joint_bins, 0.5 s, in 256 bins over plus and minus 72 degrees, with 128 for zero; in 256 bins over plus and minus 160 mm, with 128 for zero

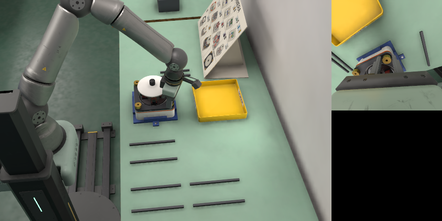R joints 47 37 -40 106 36 54 8, 171 -467 883, 9 9 -99, -91 40 -5, 30. Torso joints 483. Base. Camera -815 -398 1912, 67 -3 -74, -8 -100 -3

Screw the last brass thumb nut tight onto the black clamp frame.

141 121 148 130 110 118 41 70 128 128 128 128
